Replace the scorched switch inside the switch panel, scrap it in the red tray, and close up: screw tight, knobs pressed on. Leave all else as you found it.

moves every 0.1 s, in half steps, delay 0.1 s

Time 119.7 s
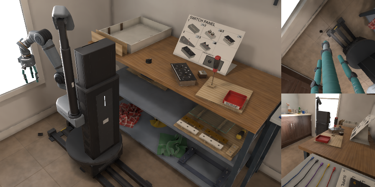C537 R307780654500600500572500570070e354679631

R500528500e500528500
R500534500e500534500
R500540500e500538500
R500546500e499540502
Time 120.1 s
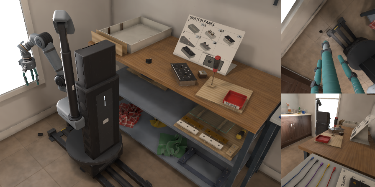C537 R307786654500600500572500570070e353685631

R500550500e497542501
R500546500e498542499
R500542500e500542500
R500540500e500540500
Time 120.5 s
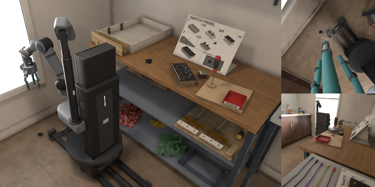C537 R307797654500600500572500570071e353695631

R500540500e500540500
R500540500e500540500
R500538500e502540501
R500538500e500540500
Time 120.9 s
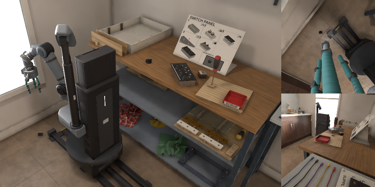C537 R307806654500600500572500570070e353704631

R500542500e500540500
R500540500e500540500
R500538500e500540500
R500540500e500540500
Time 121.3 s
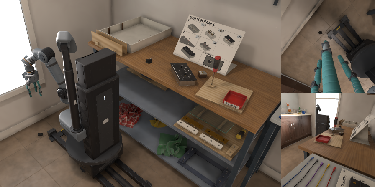C537 R307816654500600500572500570071e353715631

R500542500e500540500
R500540500e500540500
R500538500e500540500
R500538500e501540498
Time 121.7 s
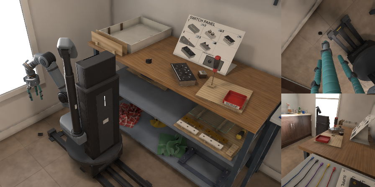C537 R307825654500600500572500570071e353724631

R500542500e500540500
R500542500e500540500
R500540500e500540500
R500536500e500540500
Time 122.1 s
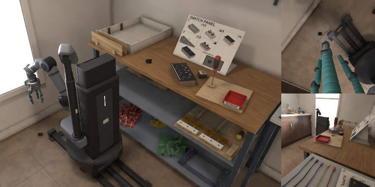C537 R307834654500600500572500570071e353733631

R500540500e500540500
R500540500e500540500
R500542500e500540500
R500538500e500540500
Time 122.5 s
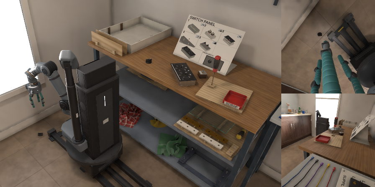C537 R307841654500600500572500570071e353739631

R500540500e500540500
R500540500e500540500
R500540500e500540500
R500538500e500540500
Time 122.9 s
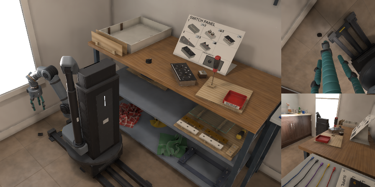C537 R307851654500600500572500570071e353750631

R500540500e500540500
R500540500e500540500
R500540500e500540500
R500538500e500540500
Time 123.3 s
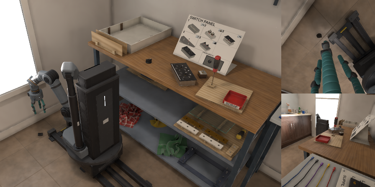C537 R307859654500600500572500570070e353757631

R500540500e500540500
R500540500e500540500
R500538500e502540501
R500532500e504538499
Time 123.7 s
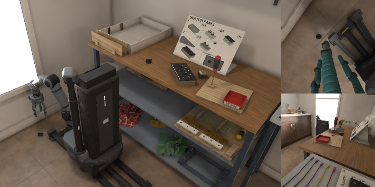C537 R307868654500600500572500570070e353766631

R500524500e505532498
R500518500e501522498
R500512500e500512500
hold
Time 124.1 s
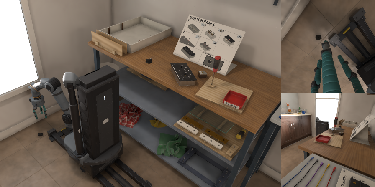C537 R307874654500600500572500570071e354773630

hold
hold
R494526494515472482496
R487552487529444464500
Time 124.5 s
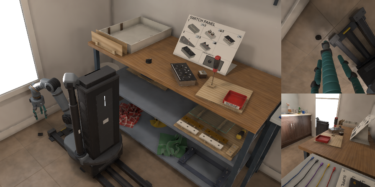C537 R307875655501600502570498571071e354774631

R482562483534434457500
R483558488536432457500
R481556487536432457500
R479556487536432457500
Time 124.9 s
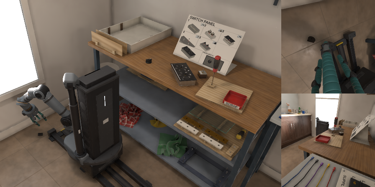C537 R304887652524591533521462590067e334783621

R481556489535432459500
R481556489535432459500
R482554492535432459500
R481554493536432457500
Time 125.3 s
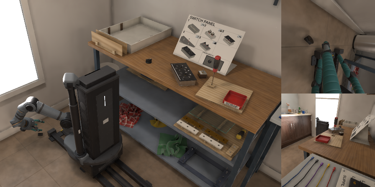C537 R299899650525569568463442573066e318799604

R481554493536430457500
R483554494533434459500
R485554495528446467500
R489554494519460477500
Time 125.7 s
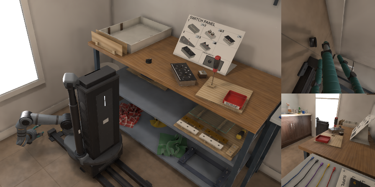C537 R295911649503544590419448528066e310820588

R495554496511476487500
R498550499
R500530500
R500510500
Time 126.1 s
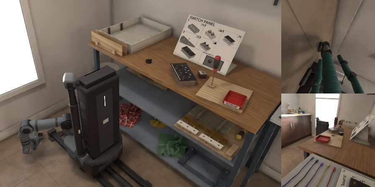C537 R294922648493537593412454512066e309836583

hold
hold
R498502506500500500500
R497504509503498499500
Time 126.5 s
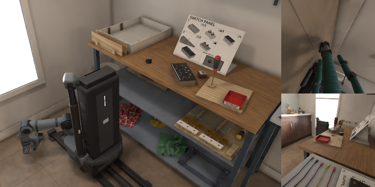C537 R294922648493537593412453512066e309837583

R497504514
R496502511504498501500
R497502508
hold
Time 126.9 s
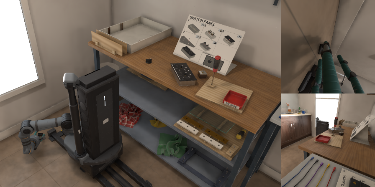C537 R293923651492535593412453510067e309839585

hold
hold
R499504508500500500497
R499508516
R498510518
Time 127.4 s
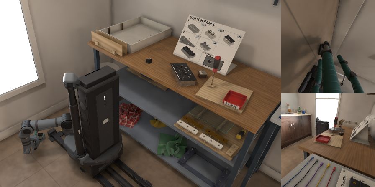C537 R293923651492535593412453510065e309840586

R499508515
R501506509
R499504504
hold
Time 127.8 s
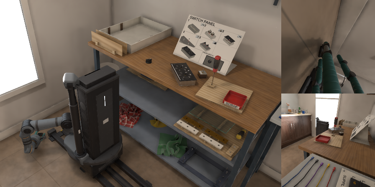C537 R293925655492535593412453510064e308842589

hold
R500500500500500500479
hold
hold
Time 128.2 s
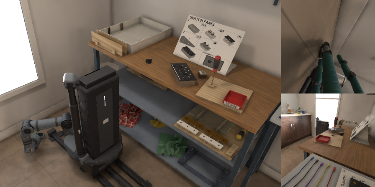C537 R292925655492535593412453510063e308842589

hold
hold
hold
hold
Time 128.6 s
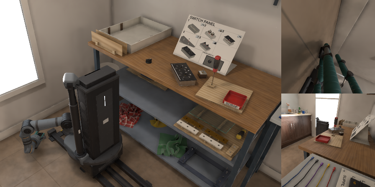C537 R292925655492535593412453510051e308842589

hold
R500490500498500499500
R501480498496500499500
R499478497488500498500
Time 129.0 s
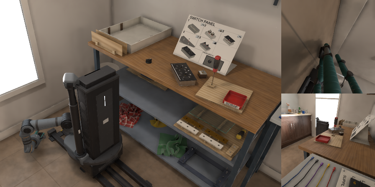C537 R292924655492536593412453510051e308841589

R498484495479502499500
R496490492467502497500
R494494487459500496500
R496494488453502496500
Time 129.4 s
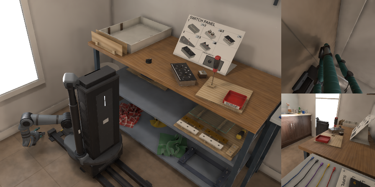C537 R292921653492553584411458518051e309827593

R496496488451502496500
R494498487451500496500
R492500487451500496500
R494502487451500496500
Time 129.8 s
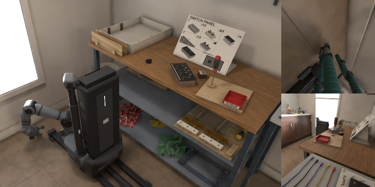C537 R291920650495580560410470532051e314808605

R492502487451500496500
R489502488453500496500
R489504490456500500500
R493506491456500500500
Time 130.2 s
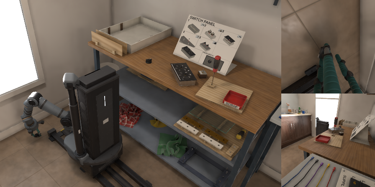C537 R290921647499596529409486540051e320800619

R493506489454500497500
R493508485451500496500
R491510482450500498500
R493512485458500500500
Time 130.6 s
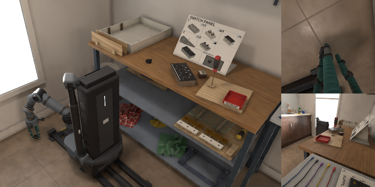C537 R289922644502600496410504543051e322802635

R494518487470500500500
R496516492483500500500
hold
hold
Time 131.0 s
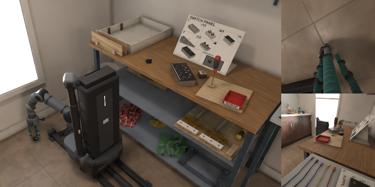C537 R288925642503597477410512541051e322809645

hold
R500504500
R500506500
R500508500
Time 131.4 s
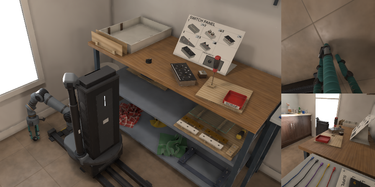C537 R288926642502597477410512541051e322810645

R500508500
hold
R501500498500500500513
hold
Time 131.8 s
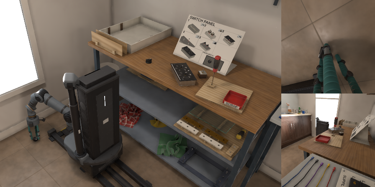C537 R288927642502597477410512541051e322811645

R500500500
hold
hold
hold
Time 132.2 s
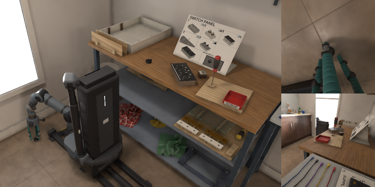C537 R288927642502597477410512541064e322811645

hold
hold
R500488500
R500474500502500501493
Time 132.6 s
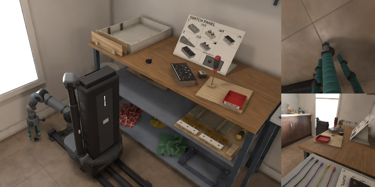C537 R288926642502597477410512541064e322810645

R501472498506500502500
R499478496510500501500
R500484494517500500500
R501486492521498501500
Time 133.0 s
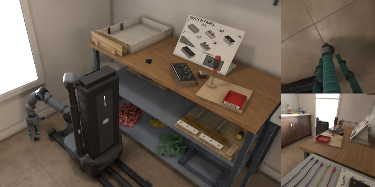C537 R288921642501598483410508542057e324805643

R501488492523498501500
R500488494523500501500
R499494496515500501500
R501498498
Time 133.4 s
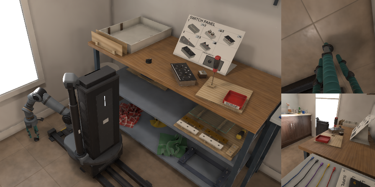C537 R288918640499600499409500542057e324799632

hold
hold
R499502502500516500495
R501502504500530500500
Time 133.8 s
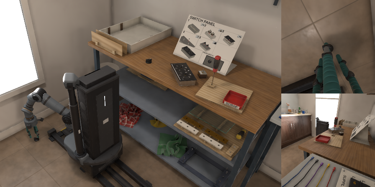C537 R288918640500600500410500543057e324799631

R501504504500534500500
R501504503500534500500
R501502503500534500500
R501502503500534500500
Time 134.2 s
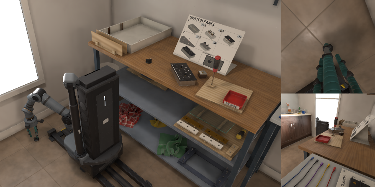C537 R288919641500600500425500566052e323799632

R501502503500534500500
R501504504500534500500
R501504504500534500500
R499502502500534500500
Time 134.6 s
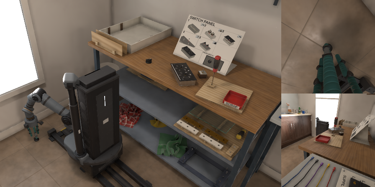C537 R288920642500600500445500583052e323799632

R499502504500534500500
R501504504500534500500
R501504503500532500500
R501506503500528500500
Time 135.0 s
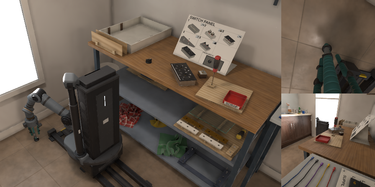C537 R288920642500600500468500595052e323800632

R501506503500524500500
R501508503500522500500
R499516502500516500500
R500526500500510500500
